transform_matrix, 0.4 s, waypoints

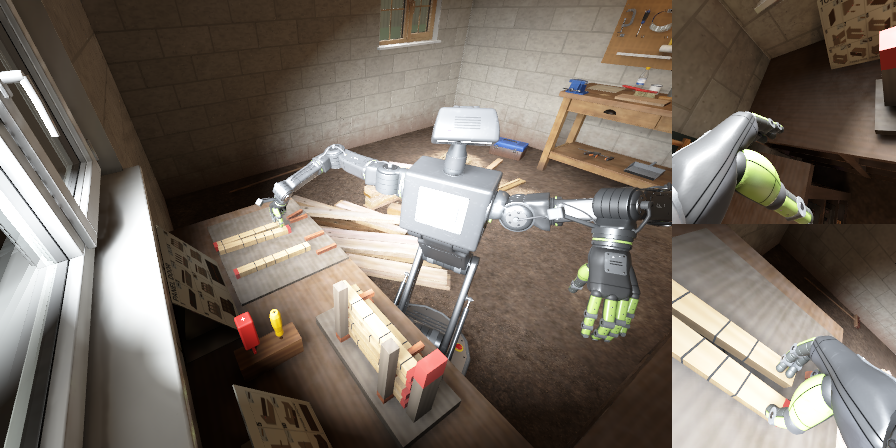R 191 -690 71, 3 7 -100, -43 -90 -8, 43, tips 15 17 124, 24 75 125, 6 76 125, -10 40 66, -21 39 60. L 384 382 362, 0 0 -100, -97 -26 0, 96, tips 15 12 123, 21 -106 124, 4 -106 125, -13 -107 122, -28 -104 102. Base. Camera 996 199 896, -66 -46 -59, -55 83 -3
right matrix: 0.904 -0.427 0.032 0.191 -0.428 -0.901 0.074 -0.690 -0.003 -0.081 -0.997 0.071; gripper: 0.043; thumb: 0.015 0.017 0.124; index: 0.024 0.075 0.125; middle: 0.006 0.076 0.125; ring: -0.010 0.040 0.066; little: -0.021 0.039 0.060
left matrix: 0.257 -0.966 -0.003 0.384 -0.966 -0.257 0.002 0.382 -0.002 0.002 -1.000 0.362; gripper: 0.096; thumb: 0.015 0.012 0.123; index: 0.021 -0.106 0.124; middle: 0.004 -0.106 0.125; ring: -0.013 -0.107 0.122; little: -0.028 -0.104 0.102
base: 0.000 0.000 0.000

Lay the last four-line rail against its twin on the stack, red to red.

right matrix: 0.904 -0.428 0.011 0.280 -0.428 -0.904 0.016 -0.782 0.003 -0.019 -1.000 0.074; thumb: 0.015 0.018 0.124; index: 0.025 0.076 0.125; ring: -0.010 0.040 0.065
left matrix: 0.257 -0.966 -0.005 0.386 -0.966 -0.257 0.002 0.381 -0.003 0.004 -1.000 0.361
